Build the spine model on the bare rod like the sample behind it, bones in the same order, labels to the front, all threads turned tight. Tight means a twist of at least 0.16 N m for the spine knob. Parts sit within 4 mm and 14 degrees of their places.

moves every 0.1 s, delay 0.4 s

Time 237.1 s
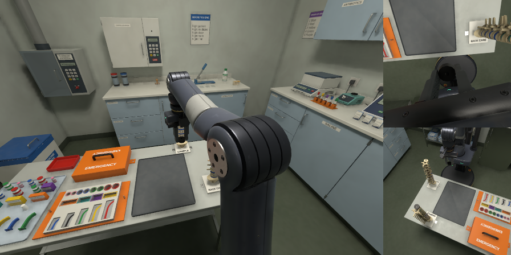C532 R492590378500600500592500540030e519537298 E488532

R547486519
R546491518
R541496517
R531498512
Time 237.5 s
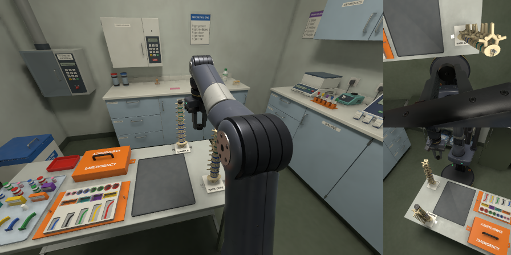C532 R509581385500600500592500540030e522539302 E488532

R519499507
R509499503
hold
hold
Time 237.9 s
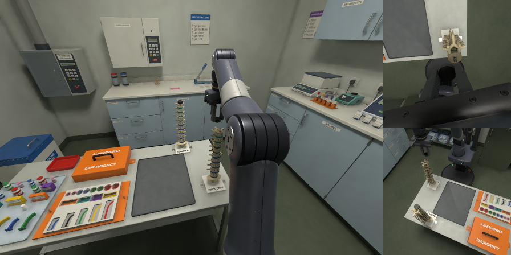C532 R527578392500600500592500540030e528542310 E488532

hold
hold
hold
R500499498
hold
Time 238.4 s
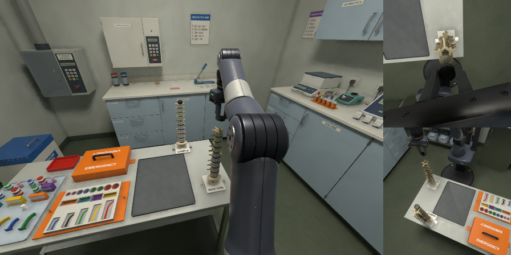C532 R531578394500600500592500540030e529544313 E488532

hold
R500500499
hold
R500500499
R500503499
R500508498
R499514497
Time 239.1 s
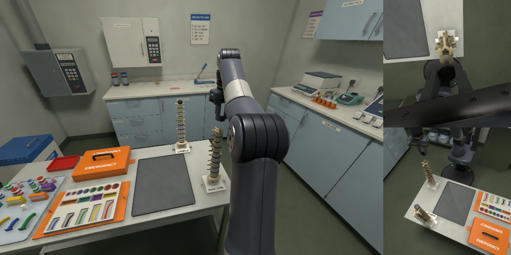C532 R531578394500600500592500540030e529543312 E488532

R499517497
R500515498
R500511499
hold
R500501499
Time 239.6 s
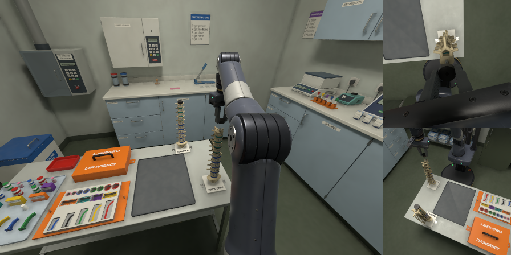C532 R530581393500600500592500540030e529542311 E488532

hold
hold
R501499499
R501501499
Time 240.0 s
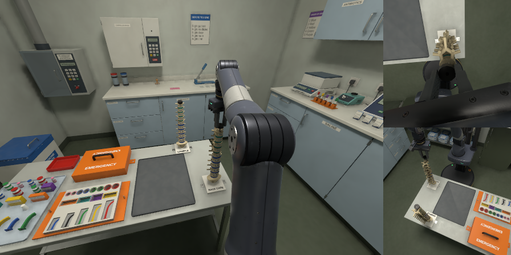C532 R530586393500600500592500540030e529542309 E488532

R501503499
R501504500
R501504500
R500506499
R500500499
hold
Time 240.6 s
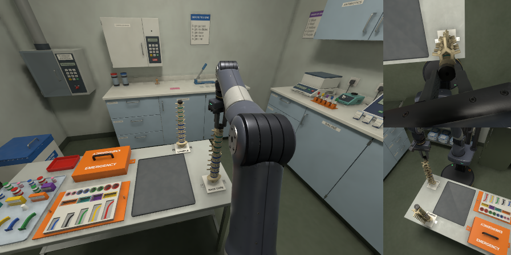C532 R530587393500600500592500540030e529542309 E488532

hold
hold
hold
hold
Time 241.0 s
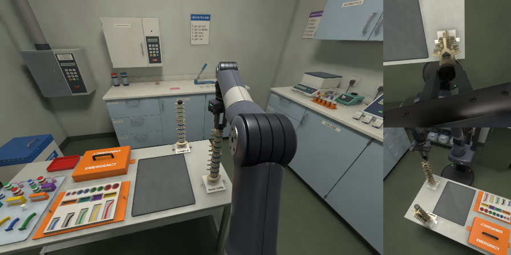C532 R530588393500600500592500540030e529542309 E488532

hold
R501501499
R501502499
hold
R501503500
hold
R501503499
hold
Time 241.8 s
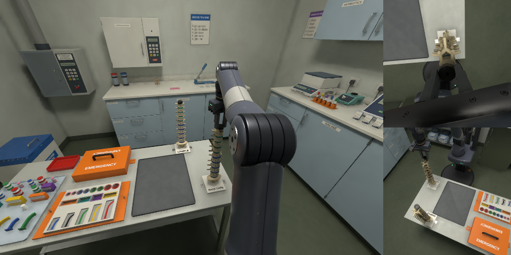C532 R530588393500600501592500540030e529541309 E488532

R500503499
hold
R500503500
R501503501
R501503500
R502503500
hold
R502503499
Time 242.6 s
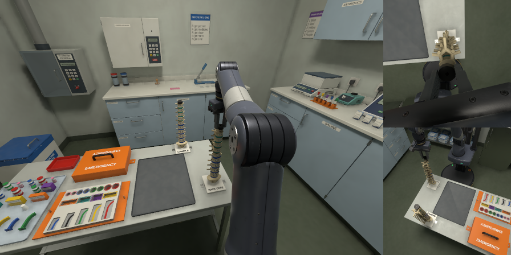C532 R530588393500600501592499540030e529541309 E488532

hold
R502503498
hold
R500503497
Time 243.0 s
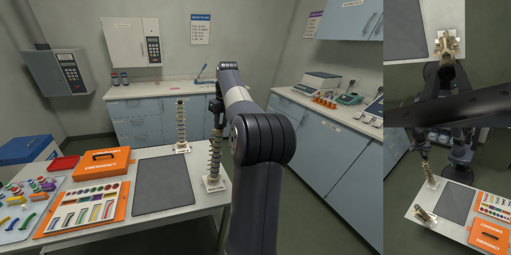C532 R530588393500600501592500540030e529542309 E488532

hold
R499503499
R498503500
R498503501
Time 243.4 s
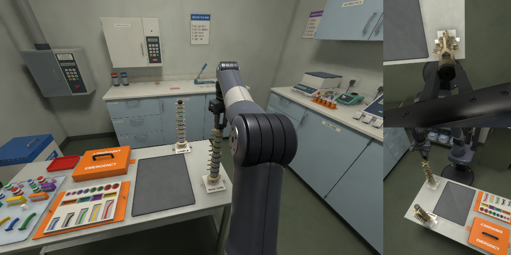C532 R530588393500600501592500540030e529541308 E488532

R498503502
R498503502
R499503503
R501503502
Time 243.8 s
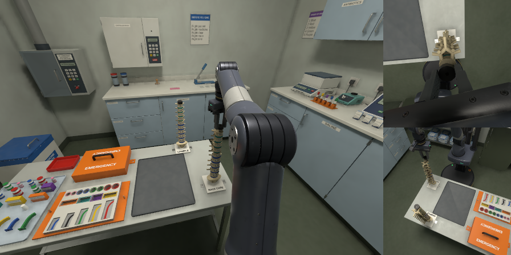C532 R530588393501600501592499540030e529541308 E488532

R502503502
R503503502
R504503501
R504503500
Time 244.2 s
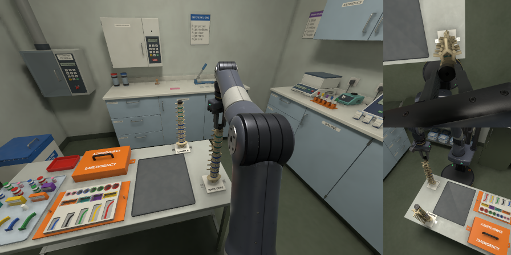C532 R529588393500600500592500540030e529542309 E488532

R500500499
R500500500
R500502500
R500503499
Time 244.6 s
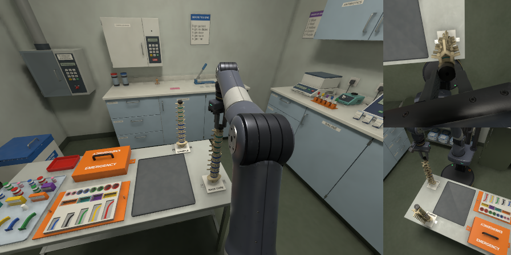C532 R530588394500600500592500540030e529542310 E488532

R500503499
R500503499499500501500
R500504500
R500505500
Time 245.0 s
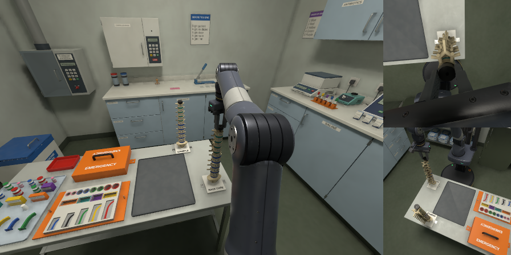C532 R530589394500600500592500540030e529542310 E488532

R500505499500500500500
hold
R501504499
hold
